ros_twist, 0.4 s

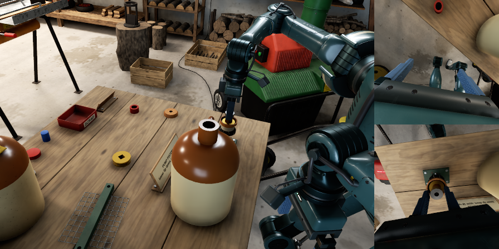R 367 -278 149, 0 0 -100, 31 95 0, 37. L 358 201 200, 0 0 -100, 0 -100 0, 110. Base. Camera 607 493 665, -11 -80 -58, -99 10 4

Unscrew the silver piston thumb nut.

right_twist: {linear: {x: 0.000, y: 0.000, z: 0.000}, angular: {x: 0.00, y: -0.02, z: -1.94}}
right_gripper: {position: 0.037}
left_twist: {linear: {x: 0.000, y: 0.000, z: 0.000}, angular: {x: 0.00, y: 0.00, z: 0.00}}
left_gripper: {position: 0.110}
cmd_vel: {linear: {x: 0.000, y: 0.000}, angular: {z: 0.000}}
